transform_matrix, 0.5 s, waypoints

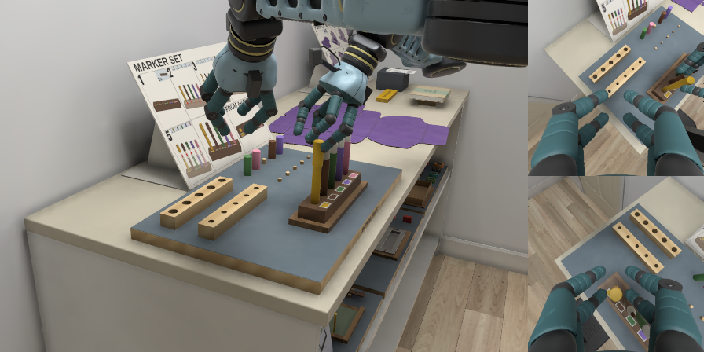R 453 92 188, 35 42 -84, 77 -64 0, 25, tips 19 -21 131, 19 21 131, -19 21 131, -19 -21 131. L 520 250 249, 38 -38 -84, -71 -71 0, 19, tips 19 18 131, 19 -18 131, -19 -18 131, -19 18 131. Base. Camera 151 905 456, 41 -84 -37, -89 -45 3
right matrix: 0.541 0.765 0.349 0.453 0.643 -0.644 0.416 0.092 0.543 -0.001 -0.840 0.188; gripper: 0.025; thumb: 0.019 -0.021 0.131; index: 0.019 0.021 0.131; middle: -0.019 0.021 0.131; ring: -0.019 -0.021 0.131
left matrix: 0.594 -0.708 0.383 0.520 -0.594 -0.707 -0.384 0.250 0.543 0.001 -0.840 0.249; gripper: 0.019; thumb: 0.019 0.018 0.131; index: 0.019 -0.018 0.131; middle: -0.019 -0.018 0.131; ring: -0.019 0.018 0.131
base: 0.000 0.000 0.000

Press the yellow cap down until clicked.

right matrix: 0.541 0.765 0.349 0.453 0.642 -0.644 0.416 0.092 0.543 -0.001 -0.840 0.209; thumb: 0.019 -0.020 0.131; index: 0.019 0.020 0.132; ring: -0.019 -0.020 0.131
left ring: -0.019 0.019 0.131
